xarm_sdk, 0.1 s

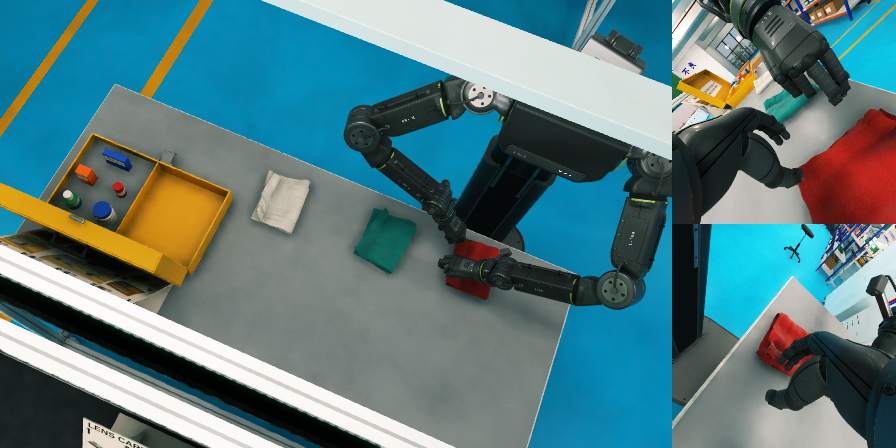R 217 -127 74, -1 -13 -99, 9 99 -13, 36, tips 13 16 104, 20 65 105, 5 65 105, -8 34 55, -18 33 49. L 318 -76 73, 0 -13 -99, 1 99 -13, 42, tips 13 -13 104, 20 -67 105, 5 -68 105, -8 -34 55, -18 -33 50. Base. Camera 1040 -245 1894, -36 -10 -93, -41 91 6
right.set_servo_cartesian([216.6, -127.4, 74.4, -172.5, -0.1, 175.0])
right.set_gripper_position(385)
right.move_thumb(12.9, 16.0, 104.5)
right.move_index(19.7, 65.4, 105.3)
right.move_middle(5.3, 64.7, 105.0)
right.move_ring(-8.3, 33.8, 54.6)
right.move_little(-18.1, 33.0, 49.0)
left.set_servo_cartesian([317.8, -75.6, 73.5, -172.8, -0.2, 179.1])
left.set_gripper_position(441)
left.move_thumb(12.7, -12.9, 104.4)
left.move_index(19.8, -67.1, 105.3)
left.move_middle(5.4, -67.5, 105.2)
left.move_ring(-8.3, -34.3, 55.3)
left.move_little(-18.0, -32.7, 50.2)
base.move(0.0, 0.0, 0.0)

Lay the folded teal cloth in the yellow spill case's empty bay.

right.set_servo_cartesian([235.7, -170.8, 90.5, -176.7, -0.4, 176.6])
right.set_gripper_position(333)
right.move_thumb(13.0, 17.4, 104.3)
right.move_index(20.2, 63.8, 104.9)
right.move_middle(5.3, 64.2, 105.0)
right.move_ring(-8.3, 33.8, 54.5)
right.move_little(-17.5, 33.0, 49.1)
left.set_servo_cartesian([306.1, -19.8, 90.2, -176.5, -0.3, 180.4])
left.set_gripper_position(314)
left.move_thumb(12.7, -19.1, 103.9)
left.move_index(19.8, -63.6, 105.3)
left.move_middle(5.4, -64.5, 104.7)
left.move_ring(-8.3, -34.3, 54.3)
left.move_little(-17.9, -32.7, 49.2)
base.move(0.1, 0.1, 0.0)
